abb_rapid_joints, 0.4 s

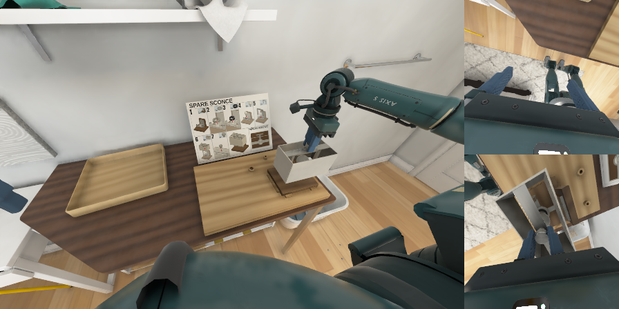R joints 91 76 -87 102 -88 94 131, 422 -408 234, 0 1 -100, 97 -26 0, 24. L joints 114 72 -80 125 -64 112 -121, 311 293 378, 0 0 -100, 0 -100 0, 110. Torso joints 462. Base. Camera 108 -25 576, 70 -23 -68, -31 -95 0
T_ROB_R: MoveAbsJ [91.3,75.8,-87.2,102.1,-88.5,93.8,131.3], vmax, fine, tool0;
T_ROB_R: g_MoveTo 24.2;
T_ROB_L: MoveAbsJ [113.6,72.1,-79.6,124.9,-63.7,111.9,-121.3], vmax, fine, tool0;
T_ROB_L: g_MoveTo 110.0;
Set_torso [462.2];
Set_base [0.0,0.0,0.0];

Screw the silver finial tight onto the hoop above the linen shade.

T_ROB_R: MoveAbsJ [95.0,75.9,-91.0,102.1,-87.9,93.2,158.6], vmax, fine, tool0;
T_ROB_R: g_MoveTo 14.2;
T_ROB_L: MoveAbsJ [114.0,72.0,-79.7,124.7,-63.5,112.1,-121.3], vmax, fine, tool0;
Set_torso [460.6];
